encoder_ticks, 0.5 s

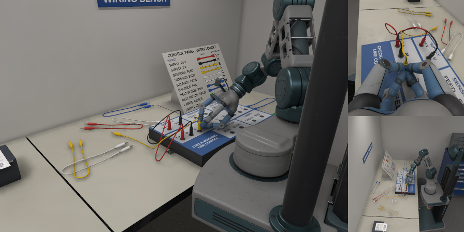R joints 103 -46 30 135 -52 27 35, 330 -186 890, 42 63 -65, 43 -77 -47, 6, tips 0 -15 155, 12 0 155, 0 10 154, -9 0 153. Torso joints 581. Base. Camera -93 601 1317, 53 -75 -41, -82 -58 0
3216,1522,2393,3580,1459,2351,2447,6,0,-15,155,12,0,155,0,10,154,-9,0,153,581,0,0,2048

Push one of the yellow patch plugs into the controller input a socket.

3216,1523,2403,3578,1461,2347,2439,0,0,0,147,-11,0,139,0,-10,141,10,0,141,581,0,0,2048
